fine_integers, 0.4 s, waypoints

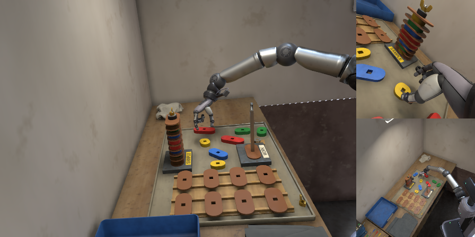R 407 -644 95, 13 26 -96, 89 -46 -1, 34, tips 13 7 105, 13 71 105, 5 37 63, -8 33 55. Base. Camera 1226 199 622, -58 -72 -38, -74 66 -11
40691,-64426,9546,-25266,-15379,-3772,3381,1284,742,10461,1290,7093,10524,474,3672,6283,-828,3338,5536,0,0,0

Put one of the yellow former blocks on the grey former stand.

40417,-65319,6028,-25341,-15358,-3771,3351,1288,686,10458,1294,7043,10524,475,3673,6294,-829,3330,5535,10,5,1
